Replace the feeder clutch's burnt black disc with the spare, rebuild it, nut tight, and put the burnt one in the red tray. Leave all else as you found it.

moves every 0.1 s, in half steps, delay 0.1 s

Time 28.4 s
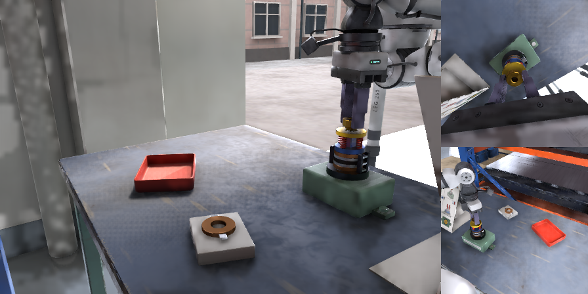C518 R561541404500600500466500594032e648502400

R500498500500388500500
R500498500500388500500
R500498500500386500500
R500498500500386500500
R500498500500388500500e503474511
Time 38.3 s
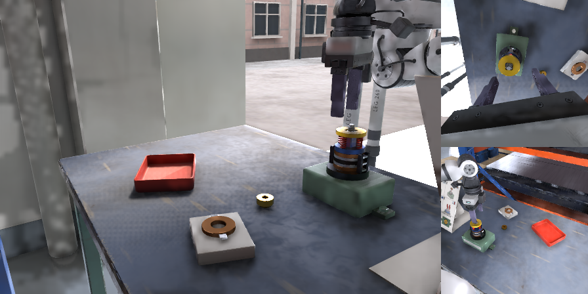C518 R560537404500600500432500427071e647497401

R514526500500538500500e520496508
R507532501500536500500e513502504
R503540500500530500500e504520496
R500556500500520500500
R500568500
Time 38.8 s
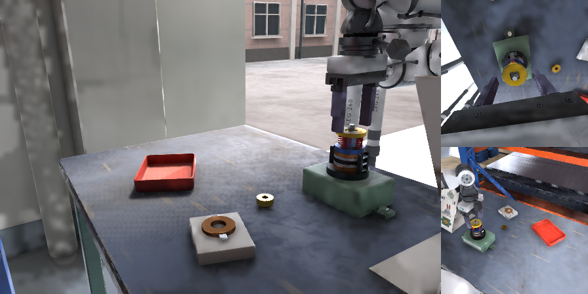C518 R561548404500600500415500447071e650501401

R501560499
R500544500
R500522500
hold
hold
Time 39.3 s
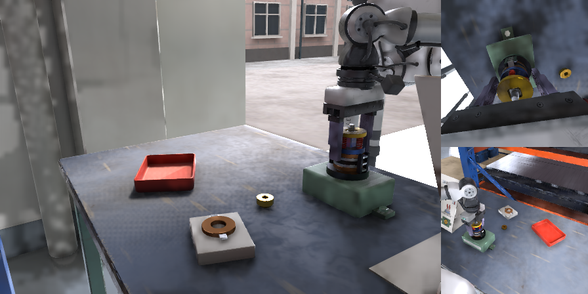C518 R561556404500600500415500447071e651505400

R500500500500500500477
hold
hold
hold
hold
hold
R500500500500500500493
hold
R500500500500500500504
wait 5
R500484500
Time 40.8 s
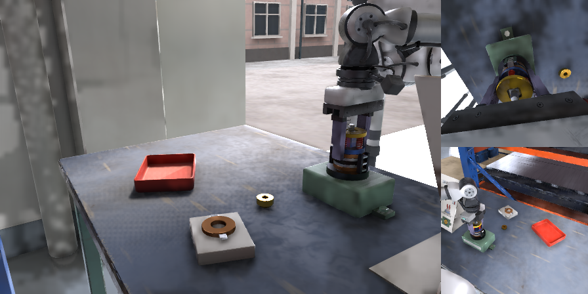C518 R561556404500600500415500447053e650505400

R500466500
R500442500
R500426503
R497422503
R494430509
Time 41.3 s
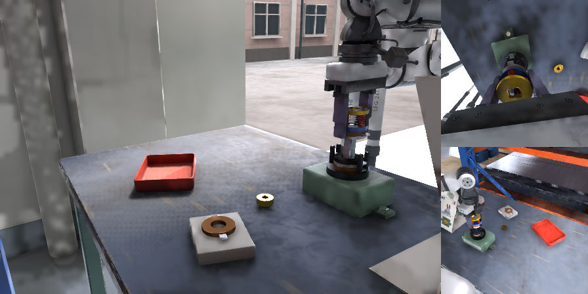C518 R561540404500600500415500447053e649498402

R480446528
R465462553
R450480574
R444498585
R445520587
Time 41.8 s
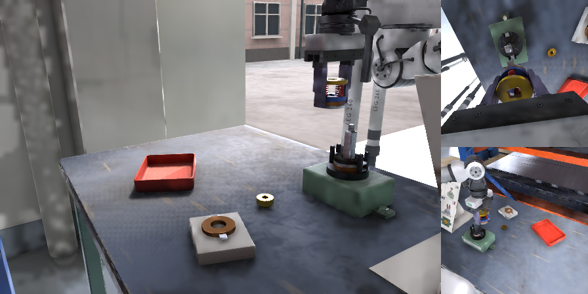C518 R551534418500600499415500447053e637490401

R448542578
R457564564
R468582550
R479596533
R487602518500500500500
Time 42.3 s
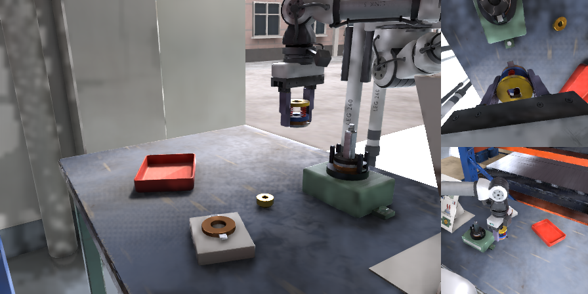C518 R540556435500600500415500447053e622493397

R494602509
R499596501
R500576500
R501550499
R501528499
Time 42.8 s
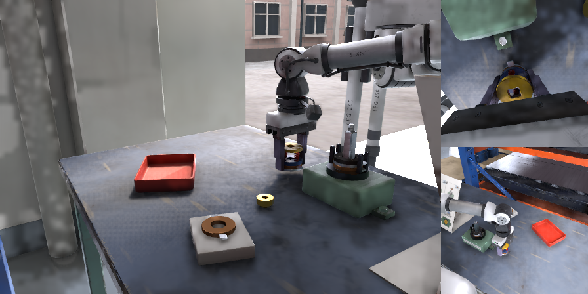C518 R540577435500600500415500447053e618503395

R501516499
R501508501
hold
hold
R500498500
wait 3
R500496500
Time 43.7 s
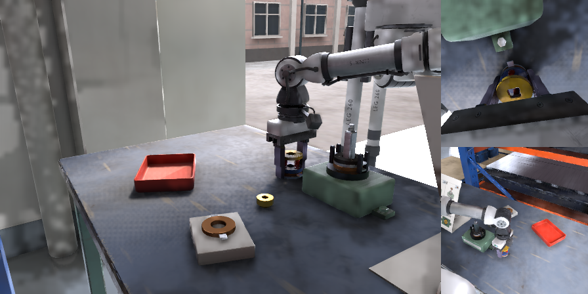C518 R540578435500600500415500447053e618504394

hold
hold
hold
R500500500500500500516
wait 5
R500486500
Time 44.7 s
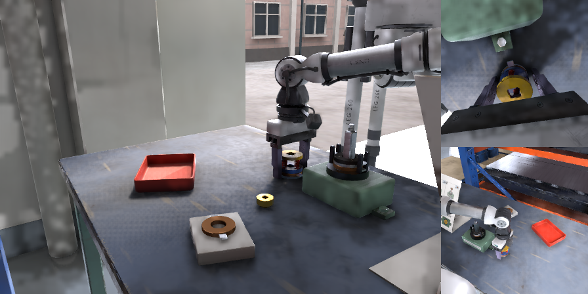C518 R540578435500600500415500447069e618504394

R501466501
R501434501
R500408500
R501394496
R506392491
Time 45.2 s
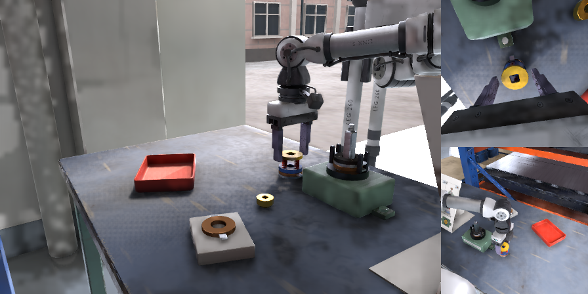C518 R540562435500600500415500447069e621496397

R515394479
R527402462
R541422442
R549444425501500499500
R557466413
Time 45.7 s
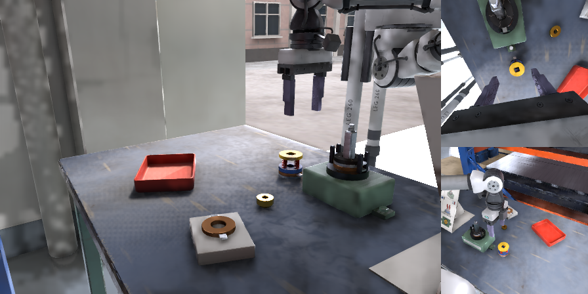C518 R547537425500600500415500447069e634489400

R560486410
R556508418
R545528432
R527548459
R510564484
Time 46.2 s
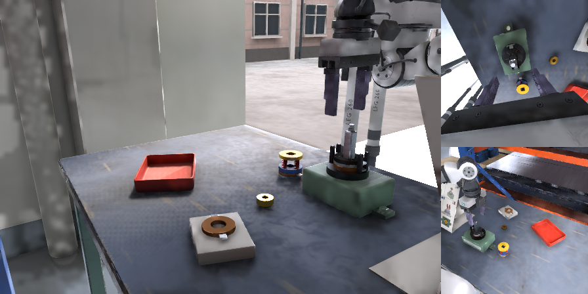C518 R561540404501600500415501447069e649497402

R501574496
R500574500
R500562500
R500544500
R500524500
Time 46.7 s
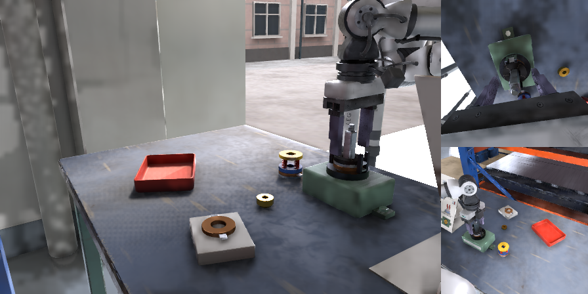C518 R561556404501600500415501447069e650505400

hold
hold
R501500501500500500479
hold
R500500500
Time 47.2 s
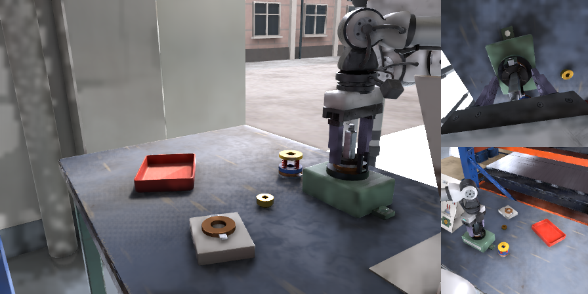C518 R561558404500600500415500447054e650506400

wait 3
R500500500500500500495
hold
hold
R500482500
R500462500
R500440500
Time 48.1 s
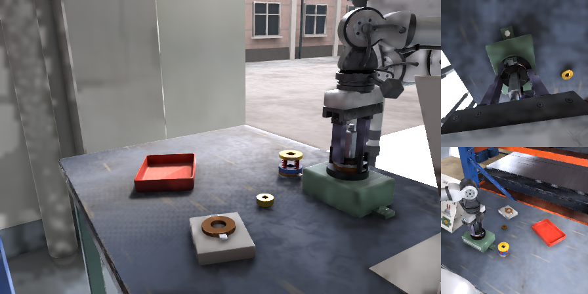C518 R561555404501600500415501447052e650504400

R499428501
R499424501
R493430504
R469444514
R441460526
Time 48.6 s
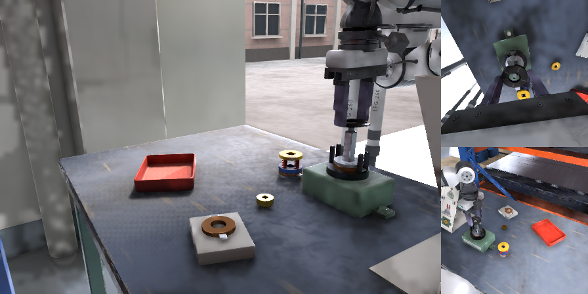C518 R560537404501600500415500447052e646495402

R415480537
R403492545
R397500547
R397504547
R398516546
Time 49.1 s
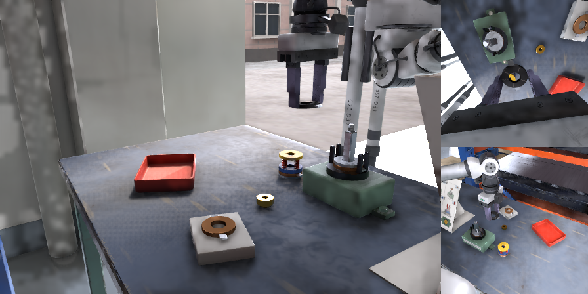C518 R533534416501600500415501447052e620489399

R404532543
R418556537
R432580529
R453598519
R472608512
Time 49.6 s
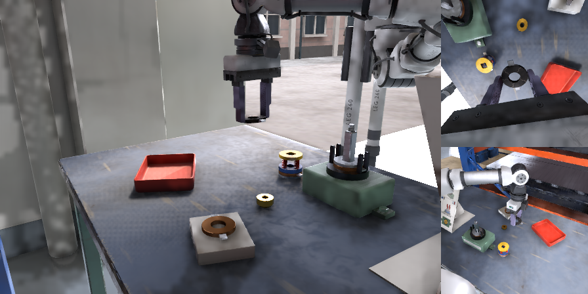C518 R514548425501600500415501447052e598495399

R487612504
R497608500
R500586500
R500562500499500501500
R501538499
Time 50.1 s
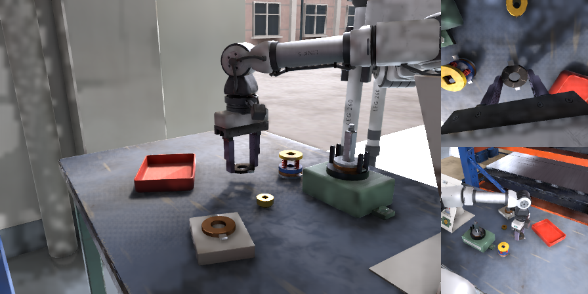C518 R511575426501600500415501447052e595506397

R501522499
R500510500
hold
hold
R500500500
hold
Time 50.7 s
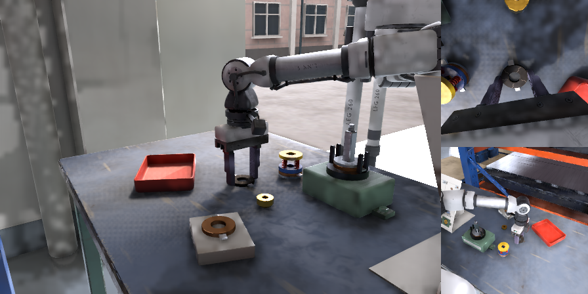C518 R511578426501600500415500447052e595508397

hold
hold
R500500500500500500517
hold
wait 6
R500486500
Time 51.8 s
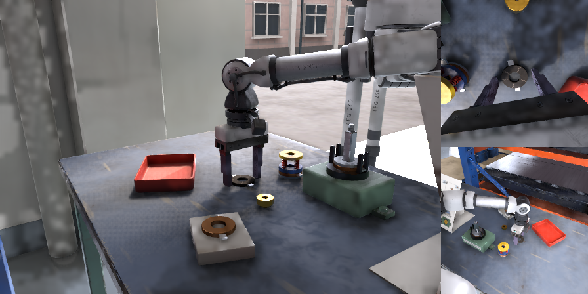C518 R511578426500600500415500447069e595508397

R500468500500502500500
R499440493500506500500
R494420480500510500504
R488424452500512500500
R484444425500512500500
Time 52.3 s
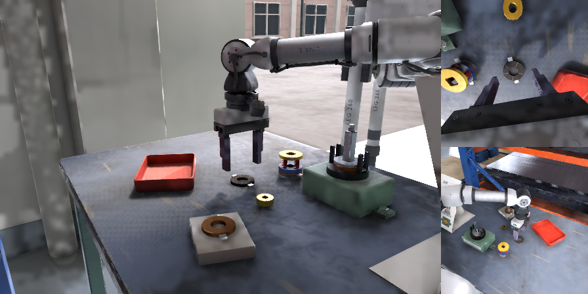C518 R510563421500600500412500453072e597501398

R481470405500512500500
R479488398500512500500
R478498397500512500500
R477500396500514500500
R477502396499514501500
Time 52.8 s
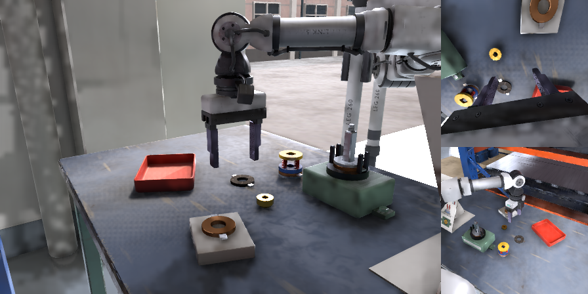C518 R504558394501600501407501463073e594503398

R478506394499512501500
R478514400497512500500
R480522410497512500500
R485526435499512501500
R493528465499512501500
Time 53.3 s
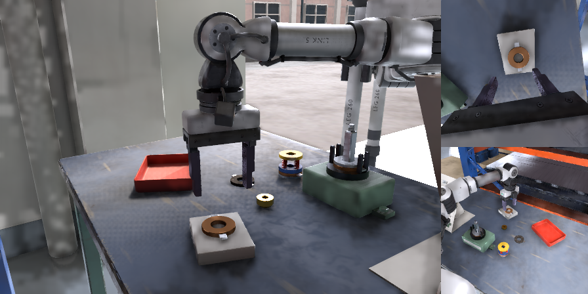C518 R500562371501600501404501473073e584508401

R496518487
hold
hold
hold
hold
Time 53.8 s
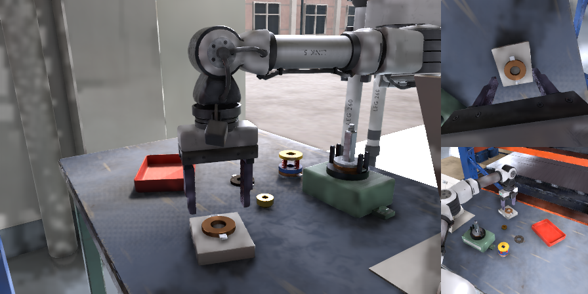C518 R499565369500600500403500477073e583510401

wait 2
R500516500
R500532500
R499542501
R497538500500502500500
R499524501
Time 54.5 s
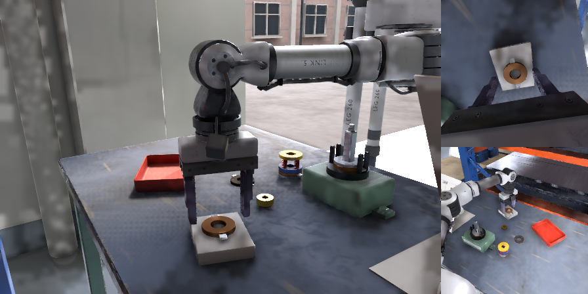C518 R499572369500600500403500478073e583513400

hold
hold
R501498499500500500475
hold
R500500500
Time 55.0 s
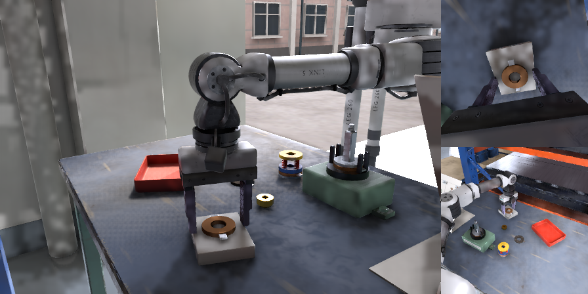C518 R499573369500600500402500478063e583514400

hold
hold
hold
hold
R500500500500500500495
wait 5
R500484500
R500464500500498500500
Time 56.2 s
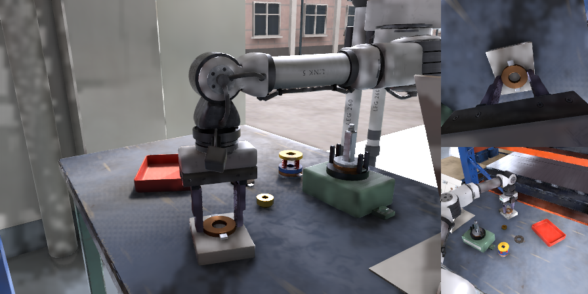C518 R499572369500600500402500478052e583513400

R501434501500494500500
R506412506500492500500
R517400511500490500500
R533402518500490500500
R551414528501490499500
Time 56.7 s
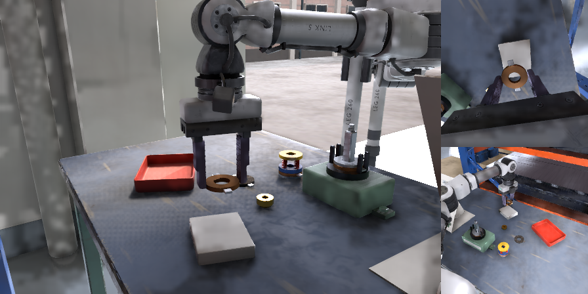C518 R504548372500600499405500470052e587502401

R567428538501490499500
R580446545501490499500
R587462549501490499500
R591476550503490500500
R592486552503490500500
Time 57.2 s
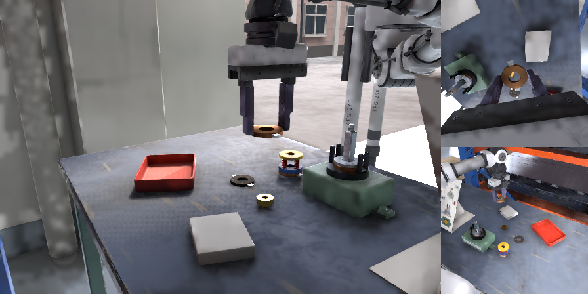C518 R523536383500600499408500462052e611492398

R594492553501490499500
R595494554501490499500
R597494553501490499500
R595494552503490500500
R591502550503490500500
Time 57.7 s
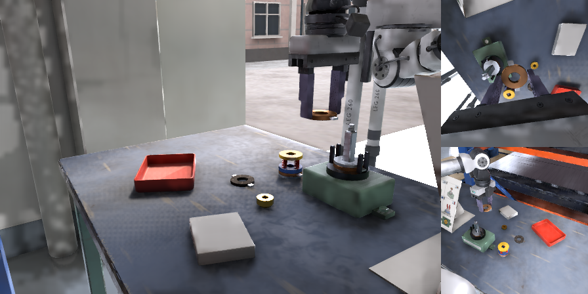C518 R551534398500600499412500453052e637489401

R581512546501490499500
R554520531501490499500
R527524515501492499500
R509518506501494499500
R501508501
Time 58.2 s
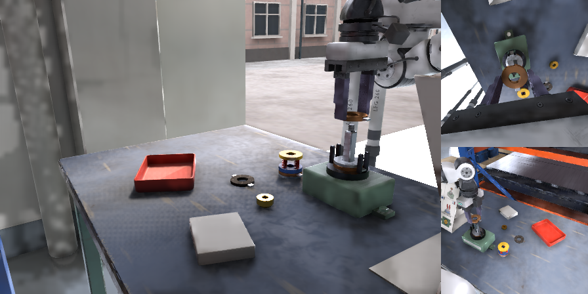C518 R561538404501600500416501446052e650490405

hold
hold
R500508500
R500516500500502503500
R500522500
R500526500500500500500
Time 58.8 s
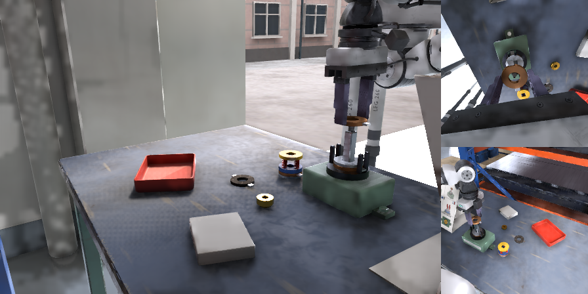C518 R561541404500600500415500447052e650492404

R500528500
R500526500
R500526500
R500526500
R500526500
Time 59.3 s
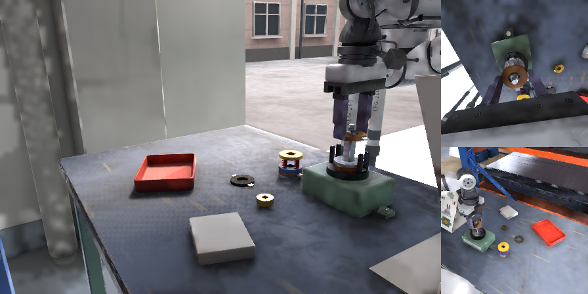C518 R561548404500600500415500447052e650495403

R501528501
R500528500
R500526500
R500524500
R501520499
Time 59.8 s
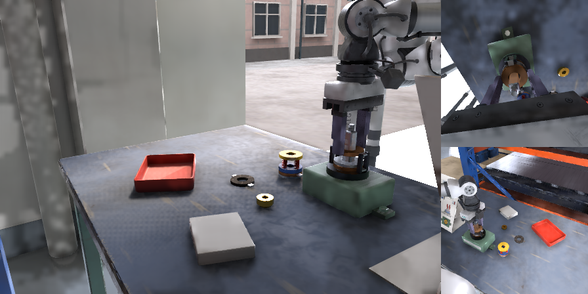C518 R561556404500600500415500447052e651499402

R500512500
hold
hold
hold
R500502500
R500504500500500500515
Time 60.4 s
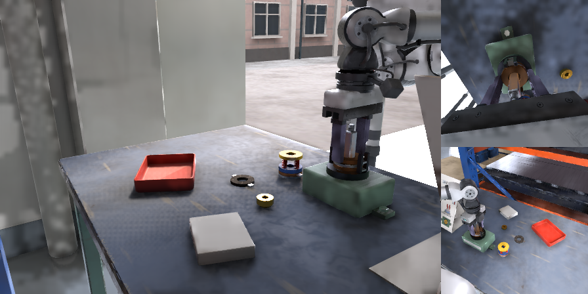C518 R561558404500600500415500447052e651499402

hold
hold
hold
hold
hold
R500484500
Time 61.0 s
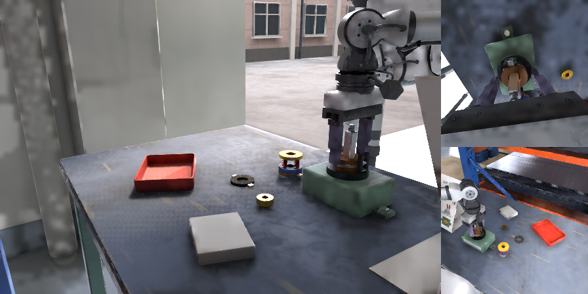C518 R561558404500600500415500447067e651500402

R500466500
R500446500
R500432500
R500426500
R499432504500500500506
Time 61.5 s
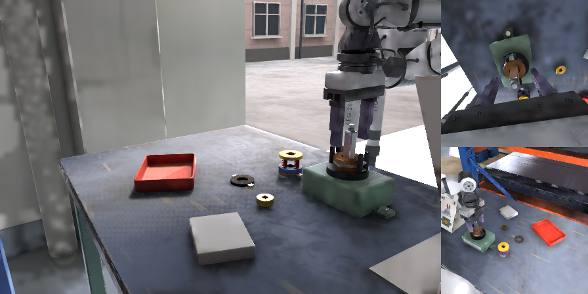C518 R561544404500600500415500447067e650493404

R485446524
R468462547
R452480568
R445496584e432498481
R443514587e422510477
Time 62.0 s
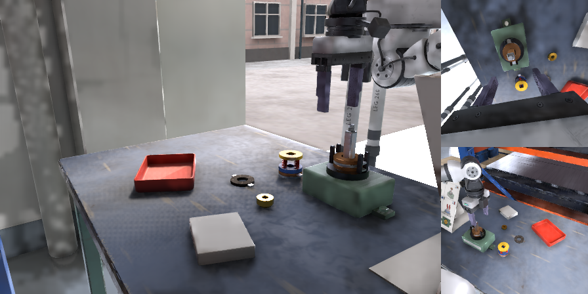C518 R553535415500600499415500447073e639487402

R444532582
R452556571
R464576557e439538479
R476592536e453566473
R486594520e470562479
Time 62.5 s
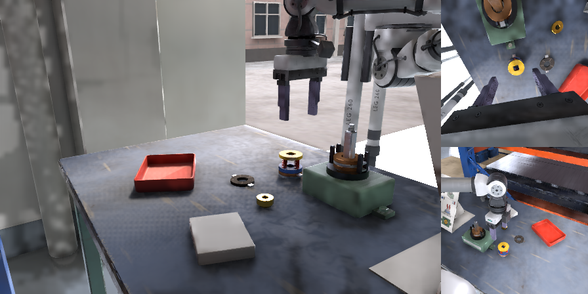C518 R541551434500600500415500447073e622495397

R494574509
R500546503
R500522500
hold
hold
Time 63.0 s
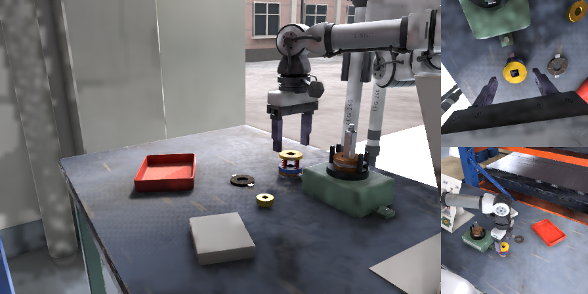C518 R540562436500600500415500447073e620501395

hold
hold
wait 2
R501516499500502500500
R501536499
R501554499
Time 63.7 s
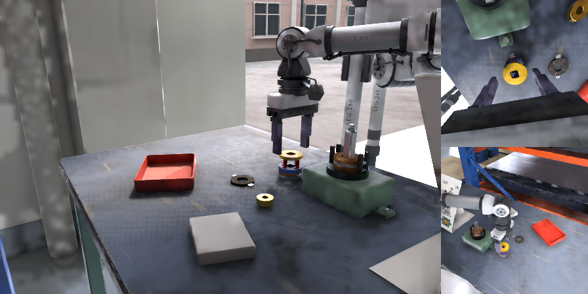C518 R540567435500600500415500448073e620502395

R499560499
R499554499
R501542499
R501524499500502500500
hold
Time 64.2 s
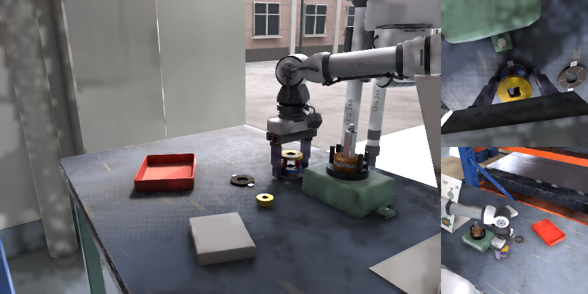C518 R540578435500600500414500448073e619508394

R500500500
R500498500500500500474
hold
R500500500
hold
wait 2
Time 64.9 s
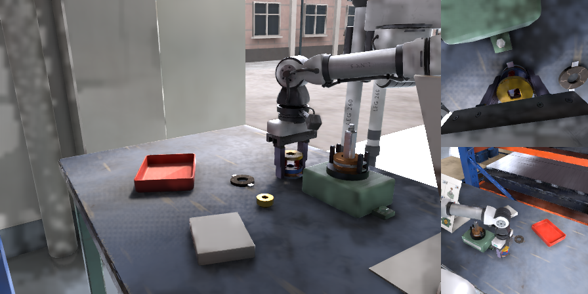C518 R540578435500600500414500449053e619508394

hold
R500500500500500500493
R500500500500500500504
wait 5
R500484500
R500464500
R499434501
R499406501
R501390499
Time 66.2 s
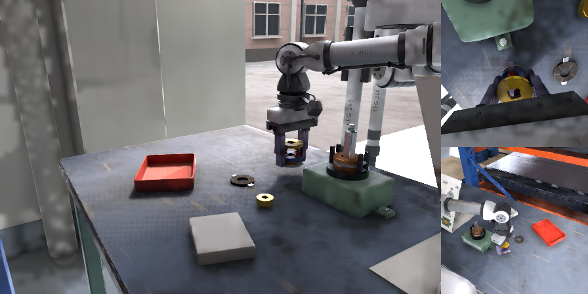C518 R540566435500600500414500449053e620502395

R506390494
R514394483
R521402467
R534418449
R545436432
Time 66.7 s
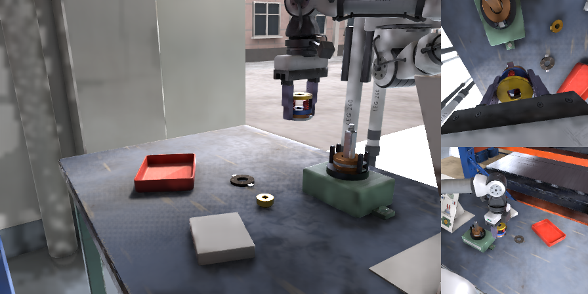C518 R545540428500600500414500449053e629492399

R553458420
R556476415
R556498415
R550512423e558516512
R535522450e545496517
